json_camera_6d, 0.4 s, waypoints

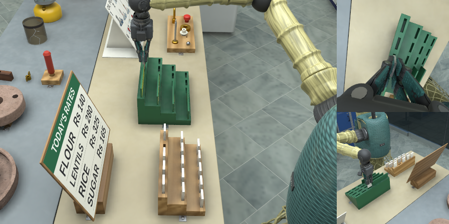R -99 -225 1444, -1 73 68, 100 1 0, 6. Camera 1027, 2 -73 -68
{"arm": {"position": [-0.099, -0.225, 1.444], "rotation": [0.009, -0.684, 0.729, 1.000, 0.010, -0.003], "gripper": 0.006}}

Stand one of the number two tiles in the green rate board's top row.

{"arm": {"position": [-0.098, -0.211, 1.456], "rotation": [0.002, -0.684, 0.729, 1.000, 0.010, 0.007], "gripper": 0.000}}
